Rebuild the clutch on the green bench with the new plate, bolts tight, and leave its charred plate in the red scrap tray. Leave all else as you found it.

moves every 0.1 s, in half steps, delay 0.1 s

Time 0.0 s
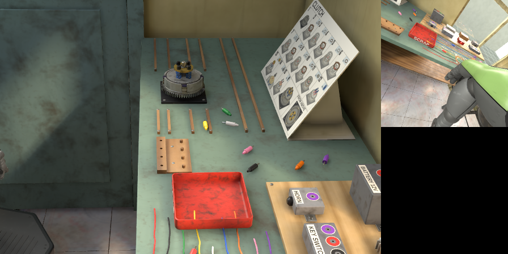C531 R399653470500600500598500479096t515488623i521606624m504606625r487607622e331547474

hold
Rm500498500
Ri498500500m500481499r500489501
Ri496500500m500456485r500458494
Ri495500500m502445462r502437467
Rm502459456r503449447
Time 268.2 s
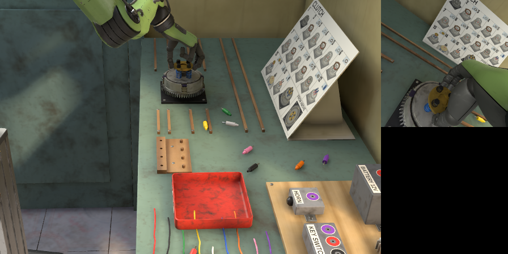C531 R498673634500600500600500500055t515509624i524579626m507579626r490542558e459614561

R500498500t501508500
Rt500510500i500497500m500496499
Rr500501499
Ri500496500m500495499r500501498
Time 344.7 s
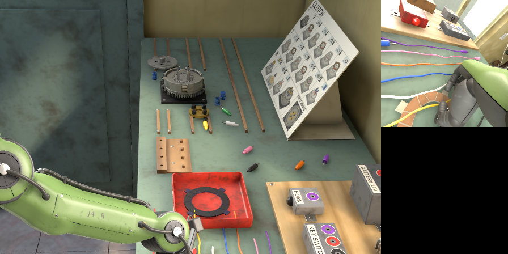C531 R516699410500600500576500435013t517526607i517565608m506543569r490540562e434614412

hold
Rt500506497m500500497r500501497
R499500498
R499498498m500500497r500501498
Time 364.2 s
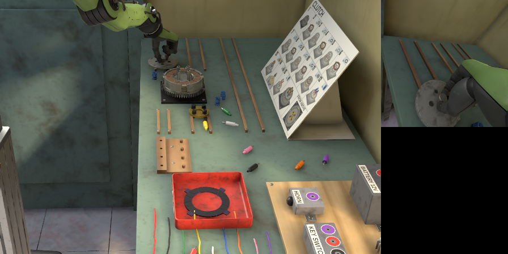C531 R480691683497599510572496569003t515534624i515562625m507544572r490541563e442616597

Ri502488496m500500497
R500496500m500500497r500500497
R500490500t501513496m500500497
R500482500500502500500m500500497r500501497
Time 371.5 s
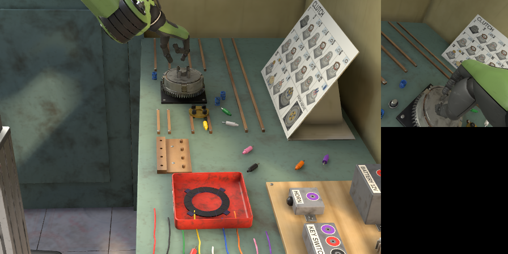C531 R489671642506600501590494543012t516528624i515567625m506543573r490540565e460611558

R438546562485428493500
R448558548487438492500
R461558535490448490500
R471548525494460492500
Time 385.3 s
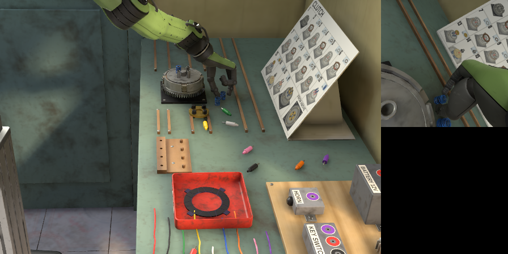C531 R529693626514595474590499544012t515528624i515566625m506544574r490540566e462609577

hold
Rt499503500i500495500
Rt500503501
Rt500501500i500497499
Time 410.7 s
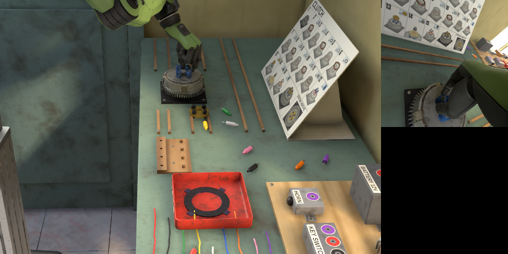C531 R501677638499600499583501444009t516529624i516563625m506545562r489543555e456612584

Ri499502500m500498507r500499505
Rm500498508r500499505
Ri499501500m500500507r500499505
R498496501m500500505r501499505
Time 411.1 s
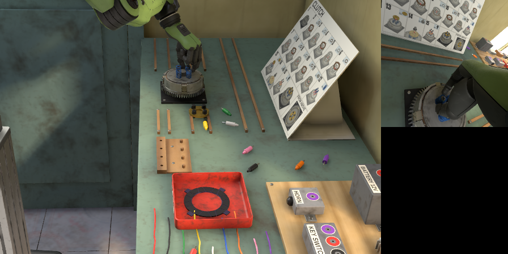C531 R501677638499600499583501444011t515528624i515565625m507543569r489542560e456612584

R498490501m500500502r501499504
R500484500499500498500m500500502r500499503
R500482500m500501502
R500478500499500498500
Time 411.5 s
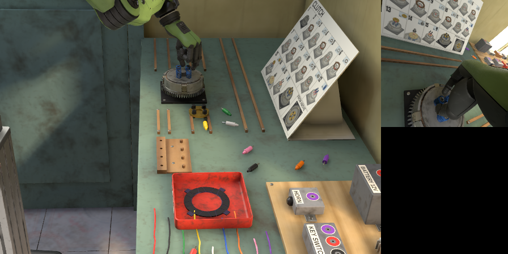C531 R501674638499600498583500444011t515528624i515566625m507543573r490540566e456612583

R498476501499500498500
R500480500
R499490498
hold
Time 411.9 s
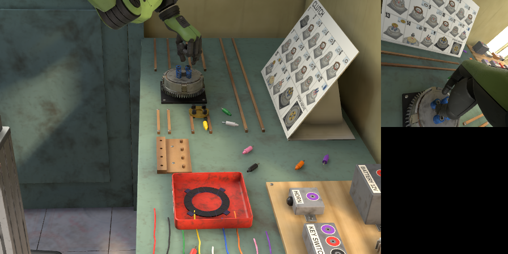C531 R501670638501600498583498444012t515528624i515566625m507544574r490540566e457611583

R499500498500500500500
hold
Rt499498501i500502501
Rt499490502i500512503m499501510
Rt499477502i504526502m498513534
Rt500467499i507533499m497536547
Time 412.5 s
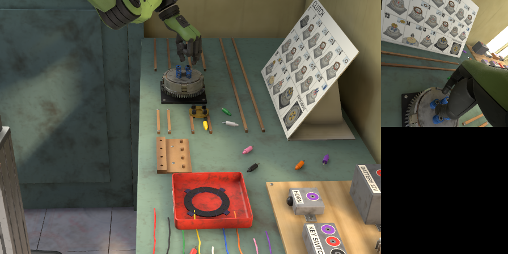C531 R501670638501600498583498444017t515525625i515570626m506544577r490540566e457611583

Rt501470497i507526497m500553538
Ri505514497m502543518
Rm502527502
Rm501514499
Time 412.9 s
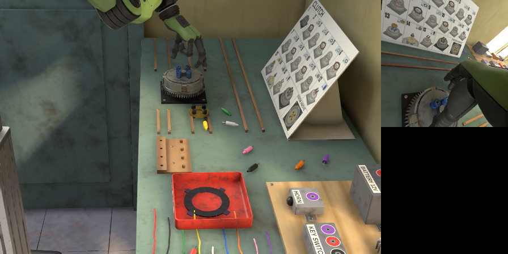C531 R501670638501600498583498444093t515490624i522604625m505592626r490540566e457611583

hold
hold
hold
R494498495499490498500t500512501i500492501m500491500
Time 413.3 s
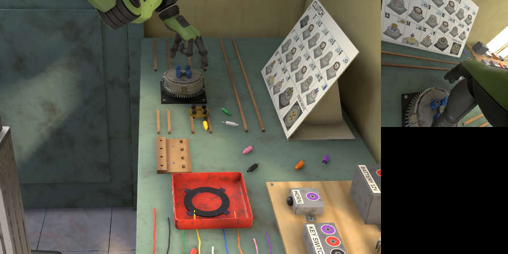C531 R501670638501600498583498444096t515488623i523605624m506606625r490540566e457611583

R487494485499478498500t500514501i500488501m500488500
R482492474499464496500t500507501i500488500m500488500
R479494466500454493500t500505500i500496500m500495500
R479498459500440493500t500504500m500499500
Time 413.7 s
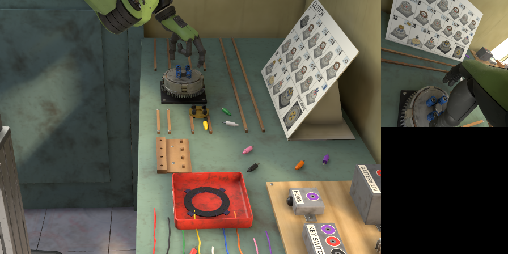C531 R499669634504600497592495460079t515499625i523592625m506594625r490540566e460612570

R485504457502428492500t500512501i500498501m500497500r500500499
R492508457502422492500t500503500i500498500m500498500r501500500
R497512461501422494500t500508500i500494500m500494500r500500498
R500514461501422497500t500495499i500500499m501500500r500500501
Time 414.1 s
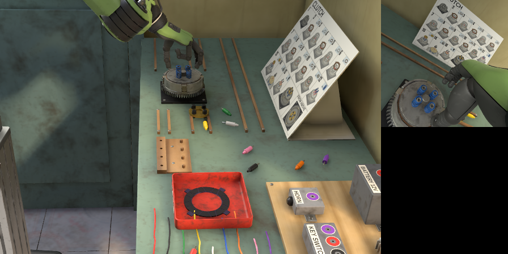C531 R497670626510600501599490503069t515507625i523591626m506591625r490540565e465606552

R505516462498422501500m500501500
R506516459493422505500
R508520458488422508500
R509522453486422512500
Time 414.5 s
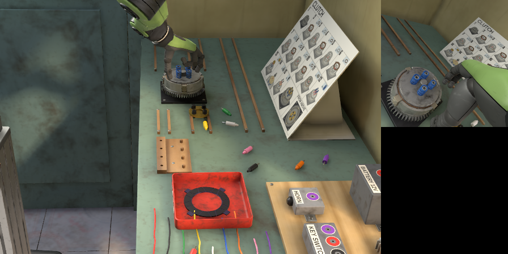C531 R498673618509600504582491556072t515503624i523591625m506591625r490540566e477586540

R511526446486424512500
R514534432489426512500
R517536415495428511500
R519530401500440507500
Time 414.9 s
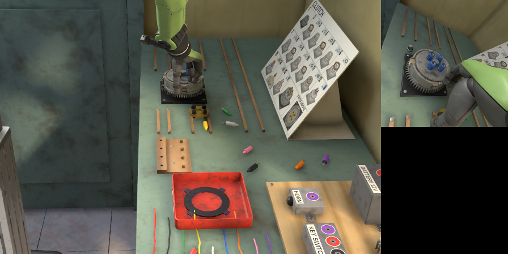C531 R500678607501600497541502591073t515503624i523591625m506591625r490540566e484572540

R520522396505454507500
R520512396503468508500
R521504393501478509500
R522500395500486507500
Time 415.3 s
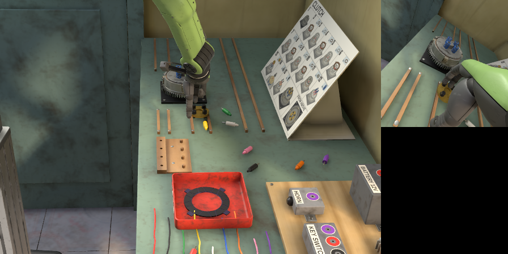C531 R505683585497600498507503600073t515503624i523591625m506591625r490540566e481574535

R521500393502492506500
R519498394
R521498393503500501500
R521500393503504498500
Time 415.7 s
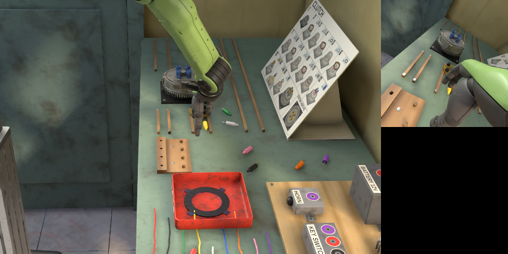C531 R509683563493600498499502600073t515503624i523591625m506591625r490540566e478576529

R520500396504506495500
R517500408500506493500
R512500423499506491500
R509500443498506494500
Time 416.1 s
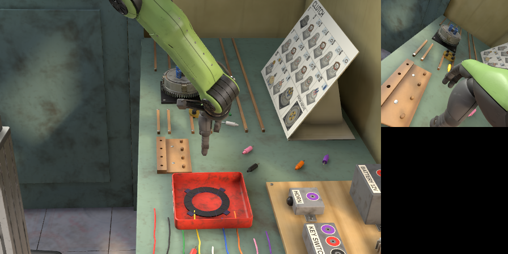C531 R514683540497600500503500600073t515503624i523591625m506591625r490540566e471583523

R506500459498504494500
R504500481498502497500
R501500494
hold
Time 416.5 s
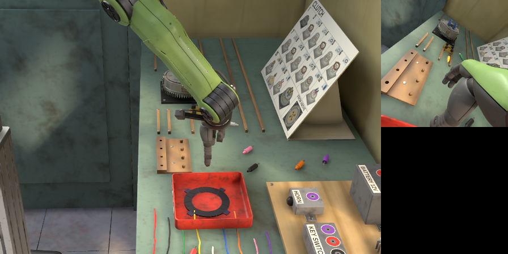C531 R515683533500600500505500600073t515503624i523591625m506591625r490540566e470585523

hold
hold
B500500501
B500500510
B500500526
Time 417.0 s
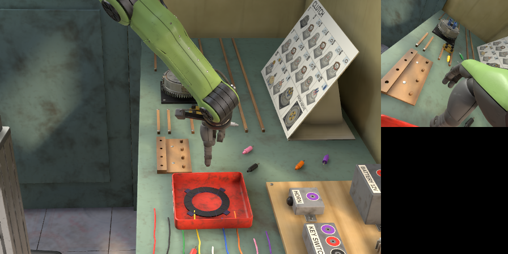C531 R516683533500600500505500600073t515503624i523591625m506591625r490540566e470584523

B500500544
R501498504 B500500558
R499498506 B500500566
B500500568
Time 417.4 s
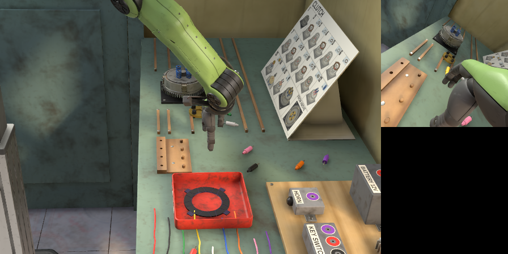C531 R516683557500600500490500599073t515503624i523591625m506591625r490540566e473584540

R498500501 B500500563
B500500552
B500500536
R499500496 B500500518
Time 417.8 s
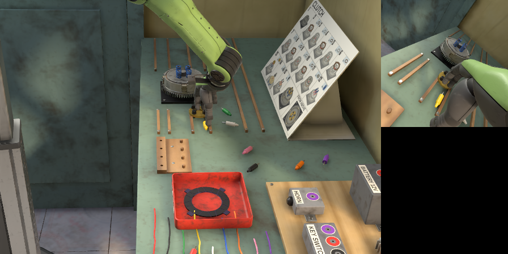C531 R513683580500600499475501597073t515503624i523591625m506591625r490540566e473584554

R501500494
R501500494
hold
hold
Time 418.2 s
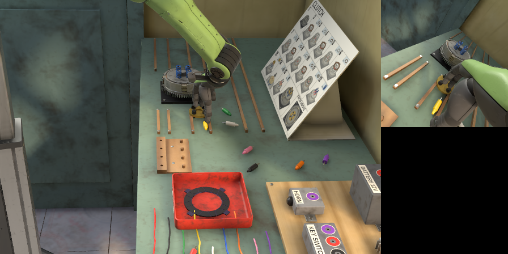C531 R513683582500600499474500596073t515503624i523591625m506591625r490540566e472584558

hold
R497502514498504501500
R498504528499508503500
R496508547499512503500
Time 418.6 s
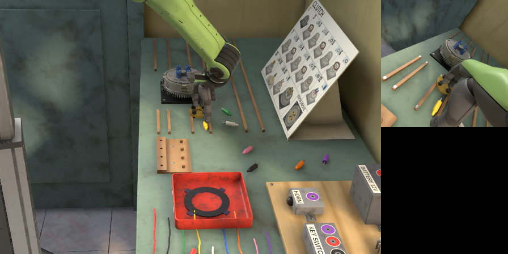C531 R512684583499600499475501597073t515503624i523591625m506591625r490540566e473584558

R494510558498516504500
R491512565498518504500
R493512563499520503500
R493512546499518503500
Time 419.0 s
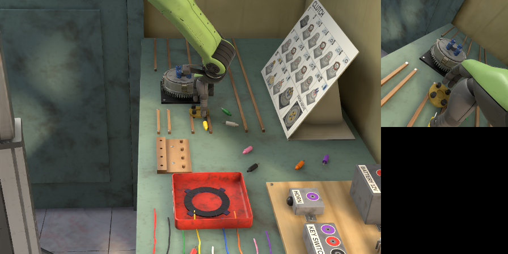C531 R511686595496600498487501599073t515503624i523591625m506591625r490540566e474584561

R497510527501514502500
R500510510500508500500
R499508503500506500500
R500506500500504500500
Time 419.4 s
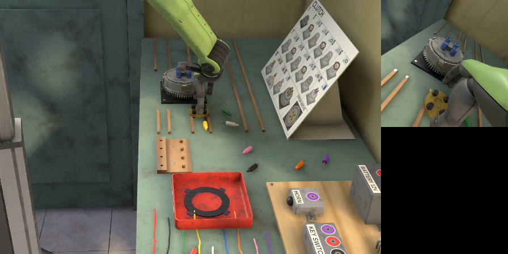C531 R510688600495600498496501600073t515503624i523591625m506591625r490540566e473585563

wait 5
R498500501
hold
hold
hold
R500502500
R499506498501500497500
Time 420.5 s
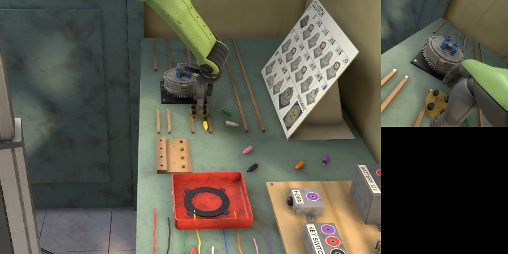C531 R510689601495600499497501600073t515503624i523591625m506591625r490540566e473585563

R499510498502502496500
R499514498502502496500
R500516500501502494500
R500518500503502493500
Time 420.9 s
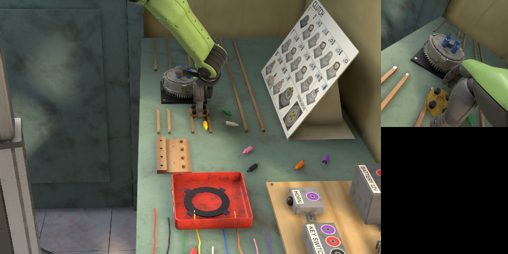C531 R510691600498600500498500600073t515503624i523591625m506591625r490540566e472587562

R500516500502504496500
R499512498
hold
hold
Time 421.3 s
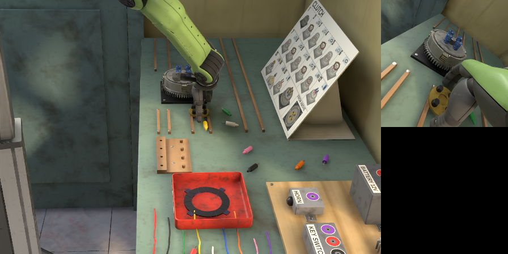C531 R510694600500600501500499600073t515503624i523591625m506591625r490540566e470590562

R500500500500500500500
hold
Rt500506500i500495500m500496500
Rt500507500i500494500m500489500
Ri500494500
Rt500505500i500494500m500495500
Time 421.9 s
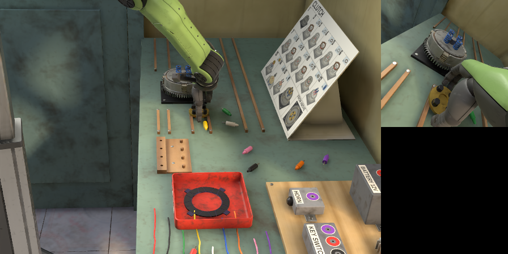C531 R510694600500600501500499600062t515508624i523586625m506584625r490540566e470591562

Rt500502500i500499500
Rt500510500i500496500m500497499r500500499
Rt501519498i500492500m500491498r500500497
Rt501526496i499488499m500487497
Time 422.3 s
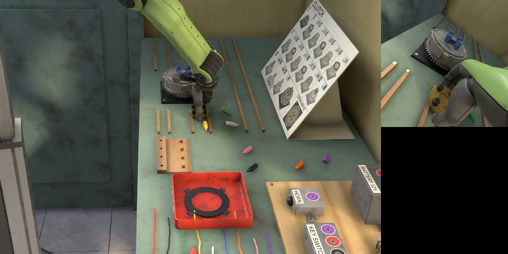C531 R510694600500600501500499600055t515512624i523582625m506582625r490540566e470591562

Rt501522497i499490500m500488498r500500497
Rt501519497i499490499r500500497
Rt500515498i500492499m500491498
Rt500512499i500494500m500493499r500500497
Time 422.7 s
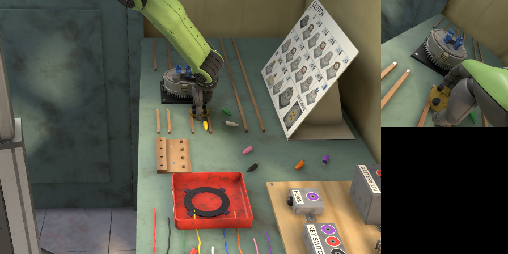C531 R510694600500600501500499600053t516513624i523581625m506581625r490540562e470591562

Rt500509499i500496500m500494499r500501497
Rt500507500i499497500m500495500
Rt500506500m500496500r500501498
Ri499498500r500501499
Rr500501500
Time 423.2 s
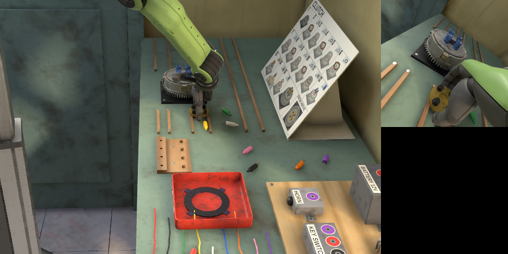C531 R510694600500600501500499600055t515511625i523581626m506581626r490542558e470591562

Rt501509500i500497500m500495499
R500498500t501510499r500501500
Ri500496500m500494499r500501499
R498496501500498500500r500501498
R498494501t500509499
R500492500498498501500
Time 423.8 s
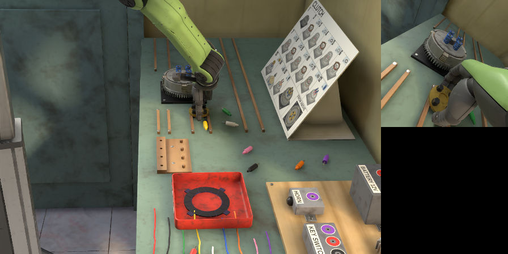C531 R510694600500600501499499600054t516512624i524581626m506581626r490543557e470590562

Rt500508500m500495499r500499500
R500496500t500507500i500497500r500499501
hold
Rt500508499r500500501
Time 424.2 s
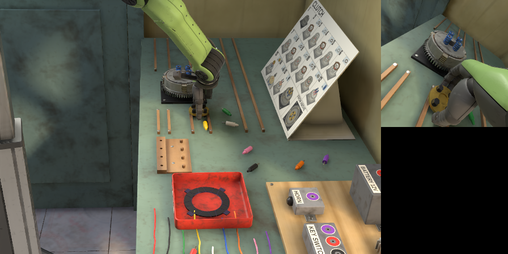C531 R510693600500600500499500600054t516511625i524581626m506581626r490542557e471589562

Rt500509499i499497499
hold
hold
hold
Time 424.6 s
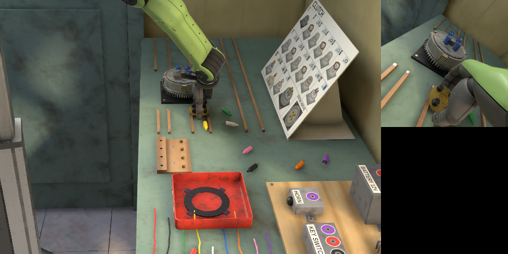C531 R510693600500600500499500600054t516512624i523581625m506581626r490543557e471589562

hold
Rt500508499
Ri500497500
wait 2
R500494500499500503500t500507500
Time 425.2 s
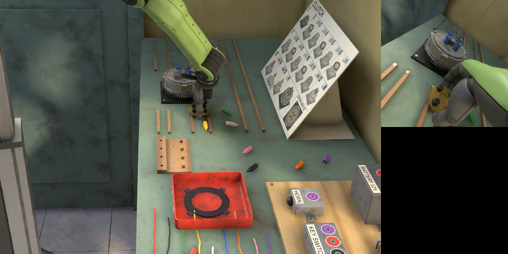C531 R510693600500600500499500600054t516512624i523581625m506581626r490543557e471589562

R500490500499498503500
R500484500499494503500m500496499r500500501
R498480501499492503500t500508500
R498474501498486501500t500509499m500495499
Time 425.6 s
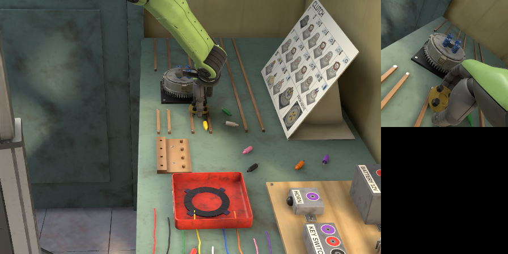C531 R510690600498600500495500600054t516511625i524581625m506581626r490543558e472587562

R498472501500480500500r500500499
R500474500500480500500t500510499i500496500
R499482498500486500500t500509499
R500490500499492498500
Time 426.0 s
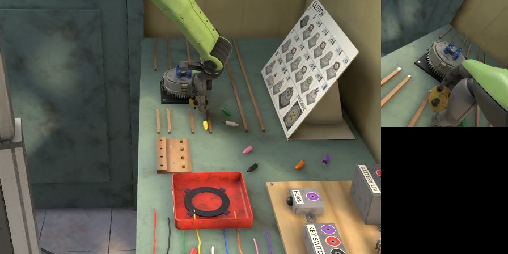C531 R510685601498600499484501599054t516512624i524581625m506581626r490543557e474583563

Rt500508500i499497500
hold
R499498498t500507500m500496499
Rt500508499
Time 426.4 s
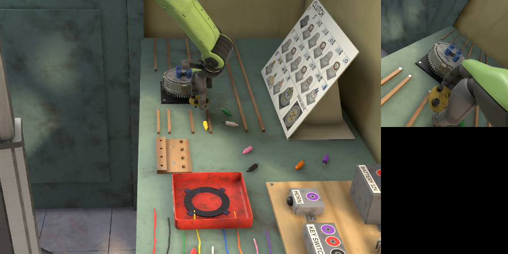C531 R510685601498600499481501598054t516511625i523581625m506581626r490543557e475582563

Rt500509499m500495499
Rt500510499i500496500
Rr500500499 B500500498
B500500497
Rt500509499 B500500496
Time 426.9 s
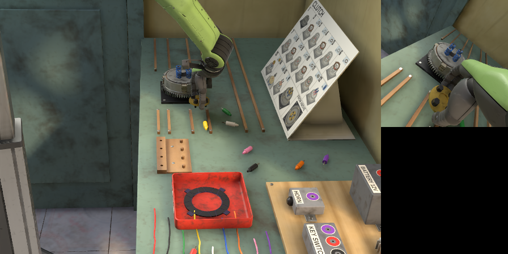C531 R510685600498600499481501598054t516512624i523581626m506581625r490543557e475582563

B500500496
B500500495
Rt500508499 B500500494
Rt500508500i499497500r500500501 B500500493
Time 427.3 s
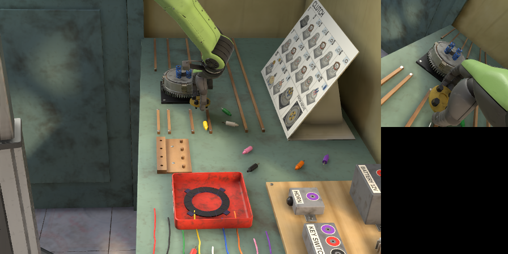C531 R511685599498600499483501598054t516512624i524581626m506581625r490542556e475582562

B500500493
Rt500507500 B500500493
Rt500509499 B500500492
Rt500510499i500496499 B500500492
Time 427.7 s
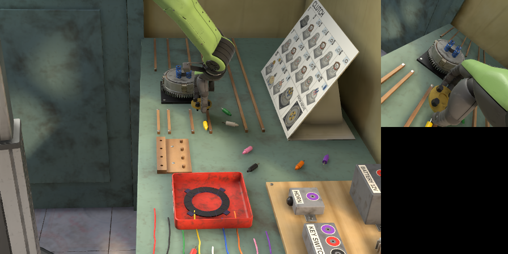C531 R512685595498600499485501599054t516511625i523581626m506581625r490542557e476582559

Rr500500499 B500500491
B500500491
B500500491
Rt500509499 B500500491
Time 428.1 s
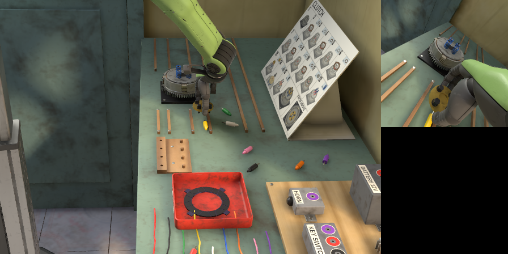C531 R513685591498600499487501599054t516512624i523581625m506581625r490542556e476582556

B500500491
Rt499508499i500497500 B500500490
Rm501495499r500500501 B500500491
B500500491
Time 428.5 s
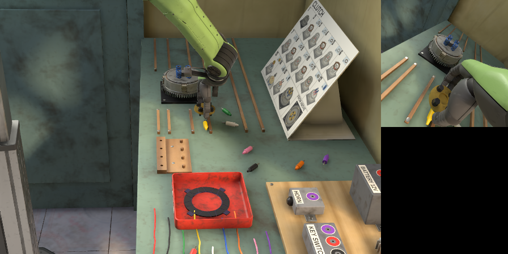C531 R514685588498600499490501599054t515512624i523581625m506581625r490542556e476582554

Rt500508500 B500500491
Rt501508500 B500500491
B500500491
B500500492
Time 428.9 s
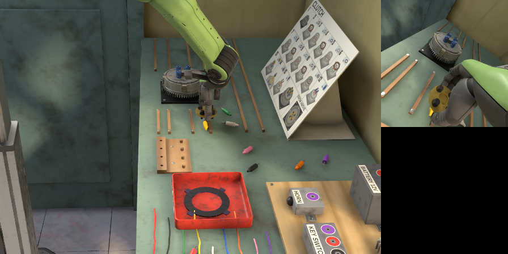C531 R515685584498600499493501600054t515511624i524581625m507581625r490542557e476582550

B500500492
B500500493
Rt501509499 B500500493
B500500494
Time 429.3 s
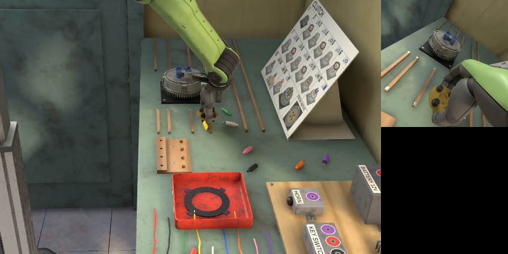C531 R516685581498600499495501600054t515511624i524581625m507581625r490542557e476582549

B500500495
Rm499495499 B500500496
B500500496
B500500496
